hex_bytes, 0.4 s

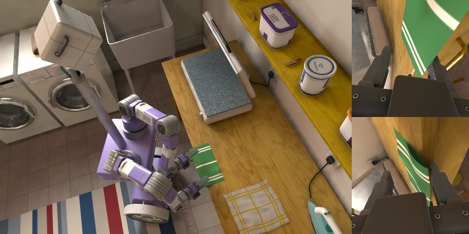R -33 1503 517, 70 38 60, -38 91 -13, 62. L -85 1504 691, 70 38 60, -38 91 -13, 62. Camera 1529, -11 84 54, 99 13 0

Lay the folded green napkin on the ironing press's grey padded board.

8018027F9800800800C418008007FF800800800C4F
